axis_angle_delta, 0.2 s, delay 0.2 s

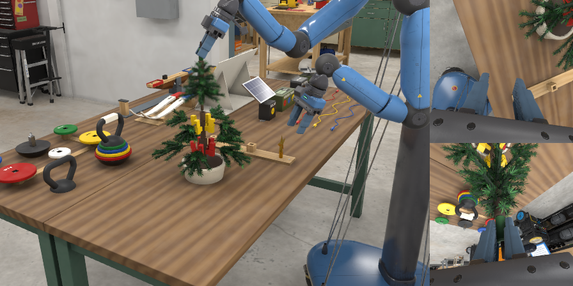R 693 78 455, 51 13 -85, -26 97 0, 15. L 382 162 223, 37 -7 -93, 49 -84 25, 40. Base. Camera 663 1576 763, -1 -92 -39, -100 1 -1

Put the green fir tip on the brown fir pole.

right position: 0.0 0.0 -1.0; gripper: 0.0
left position: 0.0 0.0 0.0
base: 0.0 0.0 0.0
